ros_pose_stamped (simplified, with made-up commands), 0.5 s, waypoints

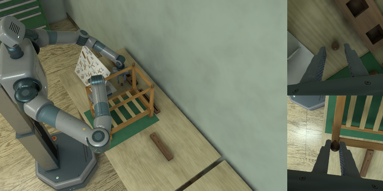R 434 -211 1178, 0 0 -100, 95 30 0, 21. L 650 275 813, 0 0 -100, 98 -22 0, 44. Base. Camera 412 -1089 2448, 19 57 -80, 96 -29 2
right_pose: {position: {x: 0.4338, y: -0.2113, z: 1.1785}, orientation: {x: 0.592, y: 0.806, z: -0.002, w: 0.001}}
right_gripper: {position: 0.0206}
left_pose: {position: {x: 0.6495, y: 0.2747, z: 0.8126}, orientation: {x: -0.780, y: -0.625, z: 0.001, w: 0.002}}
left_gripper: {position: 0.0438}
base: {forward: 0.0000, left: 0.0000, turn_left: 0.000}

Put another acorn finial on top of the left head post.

right_pose: {position: {x: 0.4330, y: -0.2118, z: 1.1739}, orientation: {x: 0.592, y: 0.806, z: 0.000, w: 0.000}}
right_gripper: {position: 0.0000}
left_pose: {position: {x: 0.6491, y: 0.2742, z: 0.8123}, orientation: {x: -0.781, y: -0.625, z: 0.000, w: 0.001}}
base: {forward: -0.0001, left: 0.0000, turn_left: 0.000}
